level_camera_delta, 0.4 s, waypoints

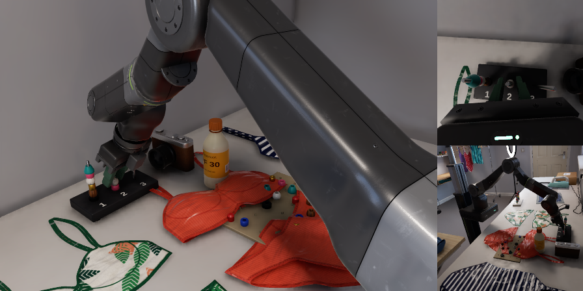R -242 471 792, -42 87 27, 53 0 85, 26. Base. Camera 526, -1 45 90, 100 1 0

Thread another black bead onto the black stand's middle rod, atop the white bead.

R499479500500500500505 B500500500
